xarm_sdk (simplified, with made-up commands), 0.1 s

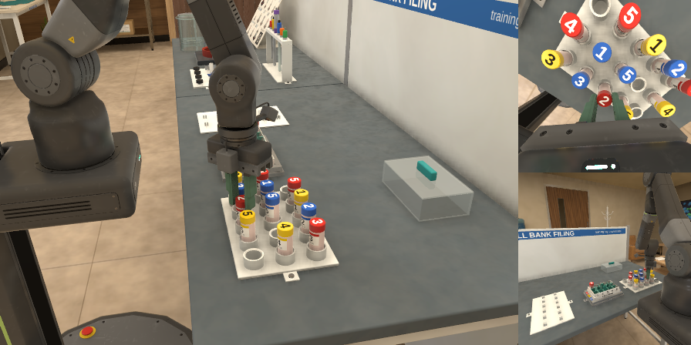R 372 -168 76, 0 0 -100, 71 -70 0, 26. Base. Camera 288 -889 502, 14 88 -46, 98 -18 -3
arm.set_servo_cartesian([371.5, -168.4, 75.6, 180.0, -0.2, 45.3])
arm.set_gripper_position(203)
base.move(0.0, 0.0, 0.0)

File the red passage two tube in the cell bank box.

arm.set_servo_cartesian([372.4, -168.1, 99.2, 180.0, -0.2, 45.3])
arm.set_gripper_position(165)
base.move(0.1, -0.1, 0.0)
